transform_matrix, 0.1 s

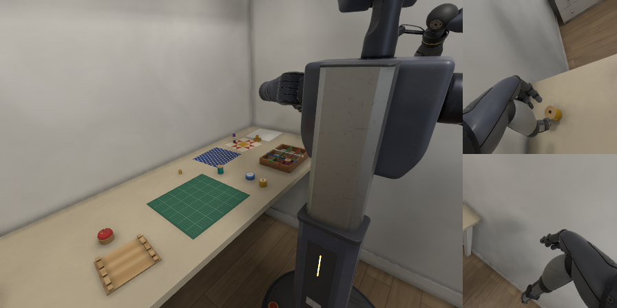R 501 -60 402, 0 0 -100, 99 15 0, 96, tips 15 -12 123, 21 106 124, 4 106 125, -13 107 122, -28 104 102. L 608 371 78, 0 0 -100, -33 94 0, 21, tips 15 -22 124, 15 -72 125, 7 -43 74, -10 -40 66, -21 -39 60. Base. Camera -635 -127 542, 66 62 -42, 66 -75 -6
right matrix: -0.151 0.989 0.001 0.501 0.989 0.151 -0.004 -0.060 -0.004 0.000 -1.000 0.402; gripper: 0.096; thumb: 0.015 -0.012 0.123; index: 0.021 0.106 0.124; middle: 0.004 0.106 0.125; ring: -0.013 0.107 0.122; little: -0.028 0.104 0.102
left matrix: -0.943 -0.332 -0.004 0.608 -0.332 0.943 0.003 0.371 0.002 0.004 -1.000 0.078; gripper: 0.021; thumb: 0.015 -0.022 0.124; index: 0.015 -0.072 0.125; middle: 0.007 -0.043 0.074; ring: -0.010 -0.040 0.066; little: -0.021 -0.039 0.060
base: 0.000 0.000 0.000

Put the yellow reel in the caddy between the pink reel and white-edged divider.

right matrix: -0.151 0.989 0.001 0.500 0.989 0.151 -0.004 -0.060 -0.004 0.000 -1.000 0.402
left matrix: -0.944 -0.331 0.000 0.609 -0.331 0.944 0.006 0.371 -0.001 0.006 -1.000 0.068; thumb: 0.015 -0.021 0.124; index: 0.015 -0.071 0.125; middle: 0.006 -0.043 0.074
